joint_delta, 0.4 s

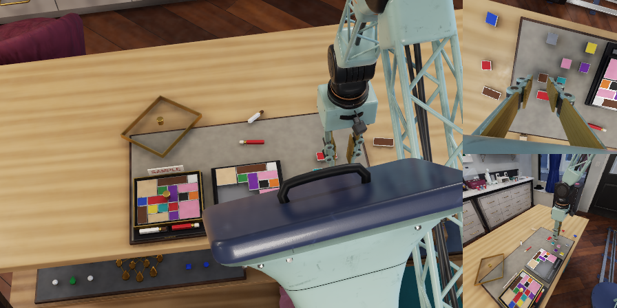R joints -4 43 115 3 22 -3, 721 56 869, 0 2 -100, -8 100 2, 36. Torso joints 155. Base. Camera -291 300 2301, 60 1 -80, -9 -99 -8

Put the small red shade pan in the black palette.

R575504507469486434500 B500500500
